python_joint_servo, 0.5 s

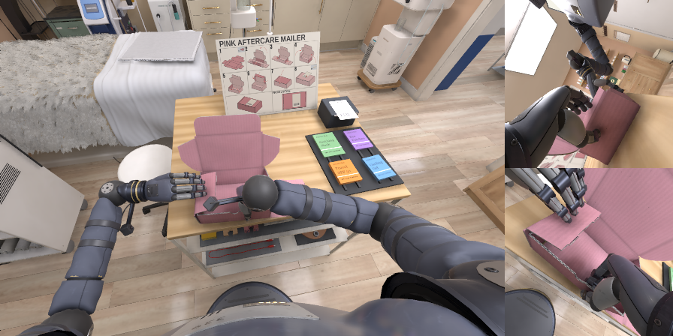R joints 34 24 -66 123 22 -100 69, 370 -26 906, -24 1 -97, 97 10 -24, 0, tips 15 32 123, 20 45 124, 4 43 122, -12 43 120, -27 49 109. L joints 9 23 -7 88 115 -87 -114, 435 109 952, 24 -82 -52, 41 57 -71, 46, tips 15 -16 124, 21 -77 125, 4 -77 125, -12 -78 122, -27 -80 109. Torso joints 780. Base. Head -8 54. Camera 122 -10 1482, 58 -8 -81, -14 -99 0
right.servo_j([0.592, 0.418, -1.159, 2.146, 0.377, -1.752, 1.196])
right.gripper.move(0.000)
right.move_thumb(0.015, 0.032, 0.123)
right.move_index(0.020, 0.045, 0.124)
right.move_middle(0.004, 0.043, 0.122)
right.move_ring(-0.012, 0.043, 0.120)
right.move_little(-0.027, 0.049, 0.109)
left.servo_j([0.151, 0.403, -0.127, 1.540, 1.999, -1.522, -1.992])
left.gripper.move(0.046)
left.move_thumb(0.015, -0.016, 0.124)
left.move_index(0.021, -0.077, 0.125)
left.move_middle(0.004, -0.077, 0.125)
left.move_ring(-0.012, -0.078, 0.122)
left.move_little(-0.027, -0.080, 0.109)
torso.move(0.780)
base.move(0.000, 0.000, 0.000)
head.move(-0.141, 0.944)

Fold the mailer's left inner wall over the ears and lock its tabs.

right.servo_j([0.592, 0.414, -1.138, 2.118, 0.431, -1.749, 1.178])
right.move_thumb(0.015, 0.060, 0.111)
right.move_index(0.019, 0.035, 0.119)
right.move_middle(0.005, 0.035, 0.117)
left.servo_j([0.152, 0.402, -0.128, 1.539, 1.999, -1.522, -1.992])
left.gripper.move(0.045)
left.move_thumb(0.016, -0.017, 0.124)
left.move_index(0.021, -0.078, 0.125)
